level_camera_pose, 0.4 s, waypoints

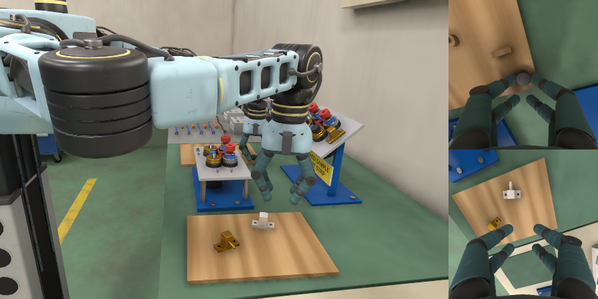R 112 256 493, 1 100 1, 98 0 -20, 31, tips 19 -23 131, 19 24 131, -19 23 131, -19 -23 131. L 112 365 948, 0 100 0, 99 0 -16, 19, tips 19 18 131, 19 -18 131, -19 -13 130, -19 13 130. Base. Camera 392, 1 34 94, 100 -3 0
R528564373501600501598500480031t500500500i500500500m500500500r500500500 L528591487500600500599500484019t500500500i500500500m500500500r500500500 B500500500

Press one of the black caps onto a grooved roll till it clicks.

R528564373500600500598500481030t500499500i500500501 L527584486500600500599500483004t500489496i500517493m500510495r500490495
